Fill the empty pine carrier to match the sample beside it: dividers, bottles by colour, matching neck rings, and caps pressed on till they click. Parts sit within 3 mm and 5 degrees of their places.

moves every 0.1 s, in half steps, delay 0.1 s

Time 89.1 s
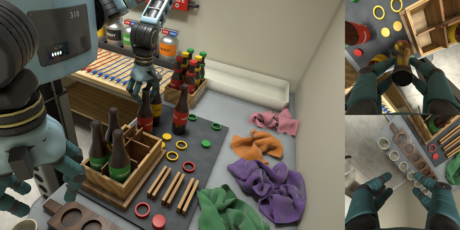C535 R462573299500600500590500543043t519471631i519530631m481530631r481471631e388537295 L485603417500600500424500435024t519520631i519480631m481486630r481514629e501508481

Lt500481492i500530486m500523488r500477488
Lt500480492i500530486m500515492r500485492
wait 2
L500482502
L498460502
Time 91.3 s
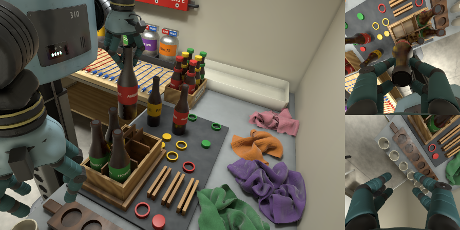C535 R462573299500600500590500543043t519471631i519530631m481530631r481471631e388537295 L473560396500600501425500434022t519519630i519480631m481494626r481505626e490492470

hold
hold
L498502502t500481493i500531485
L498508500500500498500
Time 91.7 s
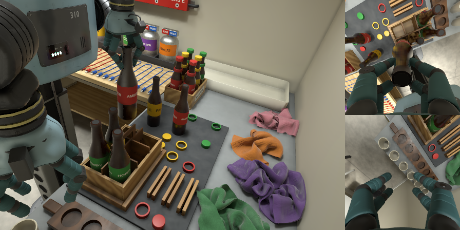C535 R462573299500600500590500543043t519471631i519530631m481530631r481471631e388537295 L473560396500600501425500434022t519519630i519480631m481494626r481505626e489492470

L498526500502500498500
L498544500
L496570503
L499590504e514514473
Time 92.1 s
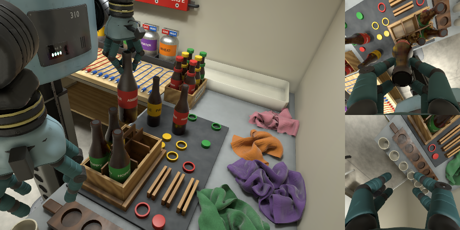C535 R462573299500600500590500543043t519471631i519530631m481530631r481471631e388537295 L473566396501600502425502434022t519519631i519480631m481494626r481505626e490493467

L499606504e515518467
L499614504e515520459
L497616505e517524455
L497610505e514526453
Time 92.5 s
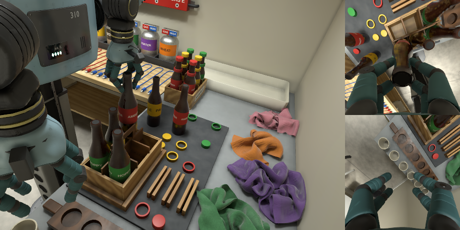C535 R462573299500600500590500543043t519471631i519530631m481530631r481471631e388537295 L473583396501600502425502434022t519519631i519480631m481494626r481505626e493496461

L497596505e511524458
L499578504
L499556504
L499538504
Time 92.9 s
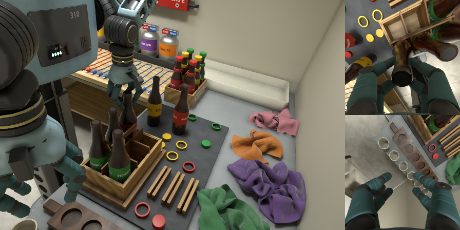C535 R462573299500600500590500543043t519471631i519530631m481530631r481471631e388537295 L473597396501600502425502434022t519519631i519480631m481494626r481505626e494500455

hold
hold
L498502502
hold
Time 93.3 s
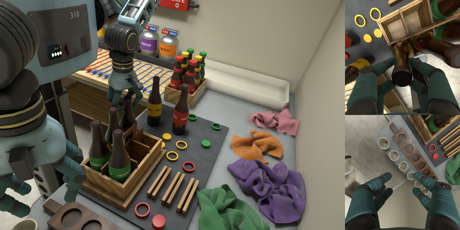C535 R462573299500600500590500543043t519471631i519530631m481530631r481471631e388537295 L473600396501600502425502434022t519519631i519480631m481494626r481505626e495501454

hold
hold
L498500502
L498502502
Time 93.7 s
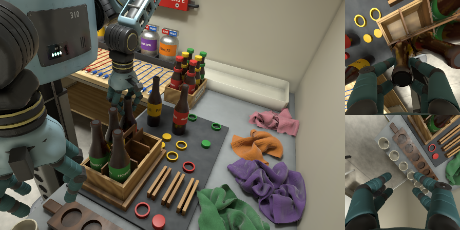C535 R462573299500600500590500543043t519471631i519530631m481530631r481471631e388537295 L473600396501600502425502434022t519519631i519480631m481494626r481505626e495501454

L498504502
L499506504t500486495i500524490m500511495r500490495
L499506504t500495498i500509497m500504498r500496498
Lt500501500i500499500m500499500r500501500
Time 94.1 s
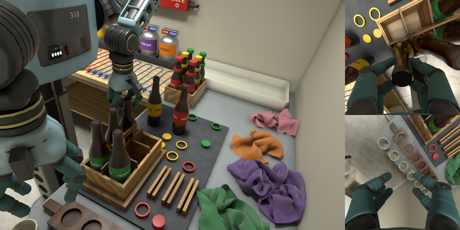C535 R462573299500600500590500543043t519471631i519530631m481530631r481471631e388537295 L473601396501600501425502434023t519520631i519480631m481494627r481506626e495501453

Lt500503500i500497500m500497500r500503500
Lt500505500i500495500m500495500r500505500
Lt500507501i500494500m500488503r500513503
Lt500504501m500486504r500514504
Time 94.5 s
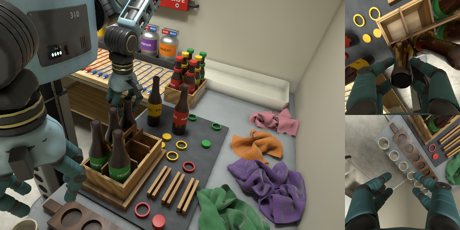C535 R462573299500600500590500543043t519471631i519530631m481530631r481471631e388537295 L473601396501600501425502434033t519525631i519475631m481489627r481511627e495501453

L498498502t500501500i500499500m500487503r500513503
Li500501500m500491502r500508502
Lr500505501
hold
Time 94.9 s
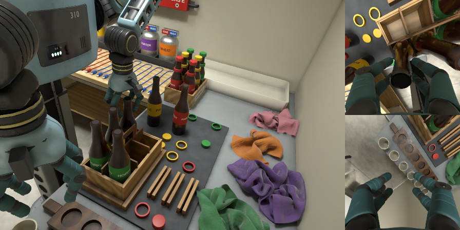C535 R462573299500600500590500543043t519471631i519530631m481530631r481471631e388537295 L473601396501600501425502434035t519525631i519474631m481476631r481524631e495501453

hold
L498480502
L498456502m500498500r500502500
L499420504
L501394506m500499500
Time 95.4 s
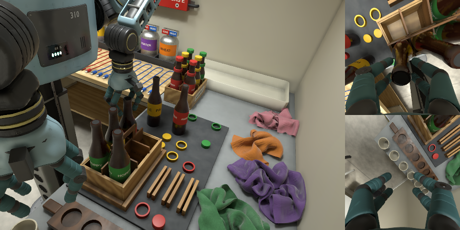C535 R462573299500600500590500543043t519471631i519530631m481530631r481471631e388537295 L473598396501600501425502434035t519525631i519474631m481475631r481525631e494499456

L510382511500498500500e488472565
L524388520500496500500e489476571
L551416540500494502500e499492581
L577450558500492502500e509508592
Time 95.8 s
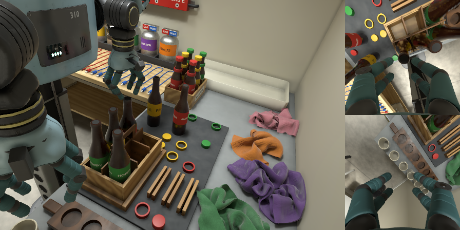C535 R462573299500600500590500543043t519471631i519530631m481530631r481471631e388537295 L475581397501600501426501433035t519525631i519474631m481474631r481526631e493496467

L600482575500492502500e516524599
L609502583500490500500
L614512588500490500500
L614516588500490500500
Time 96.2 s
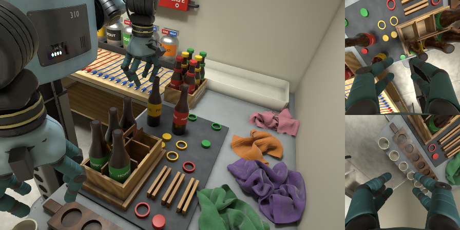C535 R462573299500600500590500543043t519471631i519530631m481530631r481471631e388537295 L490577408500600500429500430035t519525631i519474631m481474631r481526631e495500483

L616516588502490500500e513560591
L616518588502490500500e514572585
L611520585502490498500e513578577
L603524580502490498500e511576565
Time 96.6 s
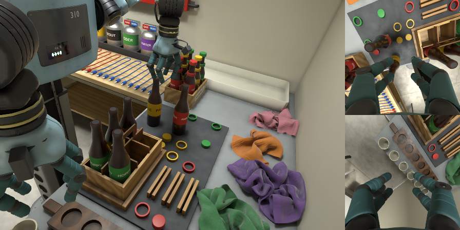C535 R462573299500600500590500543043t519471631i519530631m481530631r481471631e388537295 L507579420499600499433499426035t519525631i519474631m481474631r481526631e497510497

L577528562502492498500e508560545
L552530542e507544527
L526524524e506528513
hold
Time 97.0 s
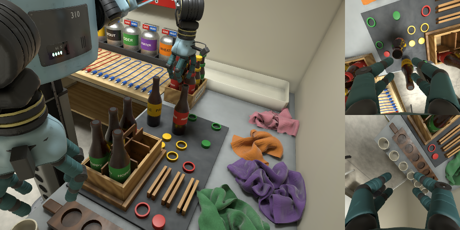C535 R462573299500600500590500543043t519471631i519530631m481530631r481471631e388537295 L519583429499600500435499424035t519525631i519474631m481474631r481526631e498518503

hold
hold
hold
hold
hold
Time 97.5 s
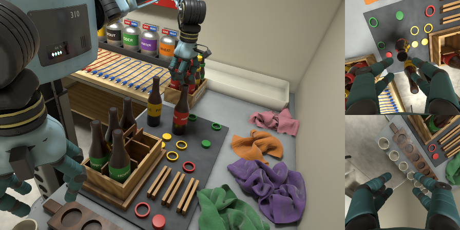C535 R462573299500600500590500543043t519471631i519530631m481530631r481471631e388537295 L520585430500600500436500423035t519525631i519474631m481474631r481526631e499519503

hold
L498498498
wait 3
L498500502
hold
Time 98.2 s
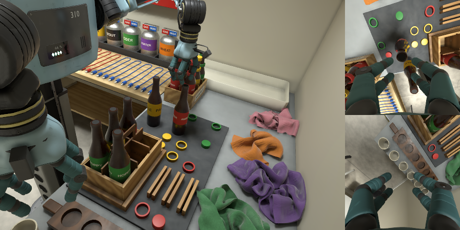C535 R462573299500600500590500543043t519471631i519530631m481530631r481471631e388537295 L520584430500600500436500423035t519525631i519474631m481474631r481526631e499519503

hold
L498510502
L500522502
L500542502
L500560502
L498572502
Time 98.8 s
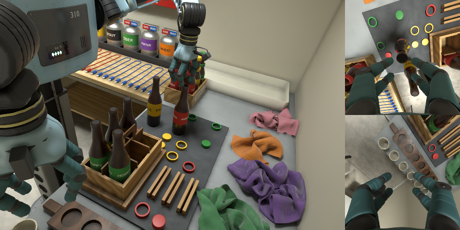C535 R462573299500600500590500543043t519471631i519530631m481530631r481471631e388537295 L520588430500600500436500423035t519525631i519474631m481474631r481526631e500521502

L498574502e515538495
L496566503e513534496
L496552503t500495500i500505500m500505500r500495500
L496536503t500490500m500510500r500489500
